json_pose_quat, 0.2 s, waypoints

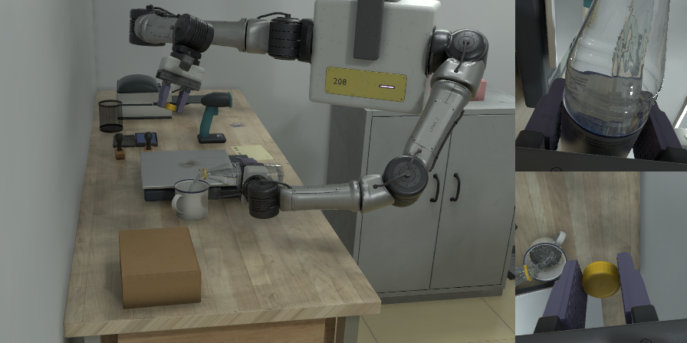R 442 -377 303, 40 -15 -91, 56 -75 36, 30. L 284 -247 101, -82 -58 -1, -5 6 100, 56. Base. Camera 1784 320 707, -88 -31 -35, -35 94 3
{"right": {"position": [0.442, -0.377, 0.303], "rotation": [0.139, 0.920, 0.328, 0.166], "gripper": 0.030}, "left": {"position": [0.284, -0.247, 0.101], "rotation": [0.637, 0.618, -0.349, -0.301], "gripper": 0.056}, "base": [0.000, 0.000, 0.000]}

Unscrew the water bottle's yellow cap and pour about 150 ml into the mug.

{"right": {"position": [0.443, -0.377, 0.303], "rotation": [0.137, 0.919, 0.331, 0.164], "gripper": 0.024}, "left": {"position": [0.285, -0.248, 0.103], "rotation": [0.635, 0.621, -0.339, -0.311], "gripper": 0.055}}
